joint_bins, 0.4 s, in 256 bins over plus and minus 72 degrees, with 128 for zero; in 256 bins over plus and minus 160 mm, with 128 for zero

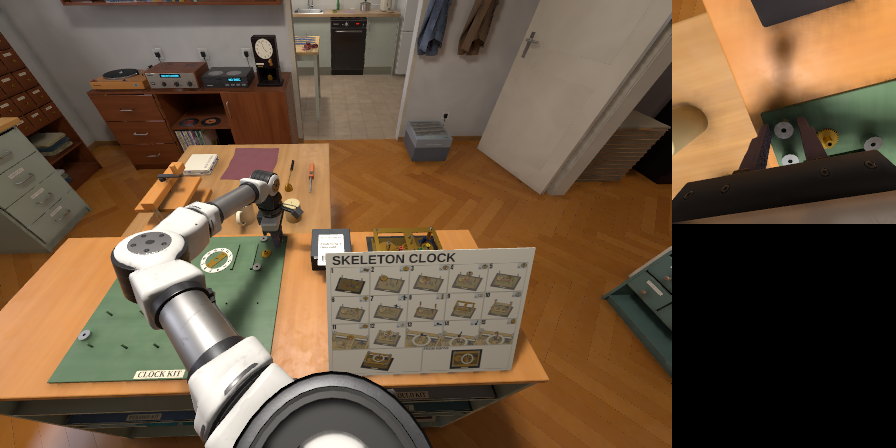R joints -52 90 107 74 84 74 71, 822 173 23, -1 -1 -100, -100 3 1, 38. Torso joints 670. Base. Camera 251 -2 663, 70 -2 -71, -3 -100 0

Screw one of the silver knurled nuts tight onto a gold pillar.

128 128 128 128 128 128 128 0 128 128 128 128
